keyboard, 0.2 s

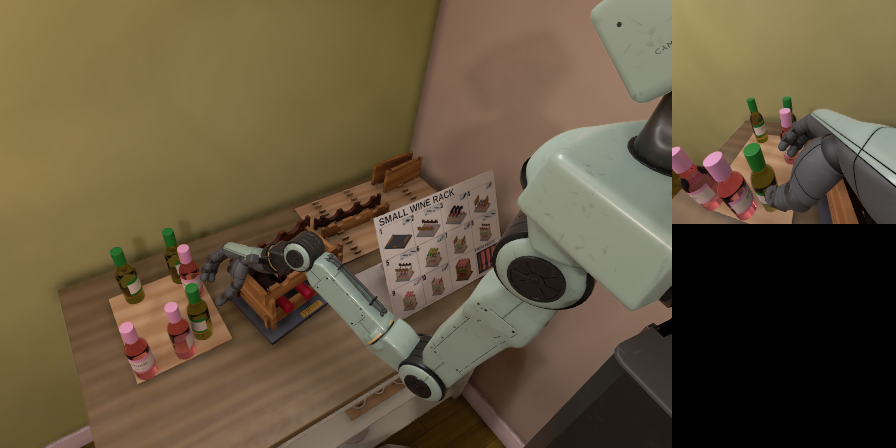R -235 848 642, -57 74 -35, -52 0 86, 60, tips 19 17 149, 30 95 150, 8 96 150, -13 49 80. Base. Camera 1012, 4 70 72, 100 -6 0

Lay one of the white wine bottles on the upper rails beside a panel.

> a9 f13 s6 e1 x1
